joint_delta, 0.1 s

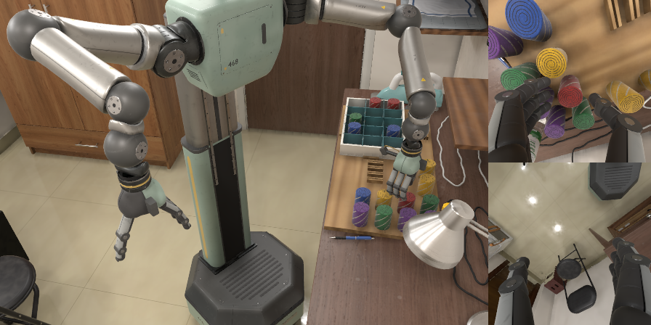R joints -11 119 2 106 -72 24 23, 421 -524 1187, 0 0 -100, 0 100 0, 126, tips 0 -75 145, 23 74 147, 0 74 147, -23 74 147. L joints 81 42 -116 85 -57 -4 49, 526 297 878, 0 0 -100, -10 99 0, 61, tips 0 40 145, 23 -38 147, 0 -38 146, -23 -38 147. Torso joints 885. Base. Camera 1081 -757 1880, -63 47 -61, 64 76 -7

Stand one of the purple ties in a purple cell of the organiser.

R502501500500499502499500 L495417514412486531506499t500499500i500500500m500499500r500501500 T498 B500500500
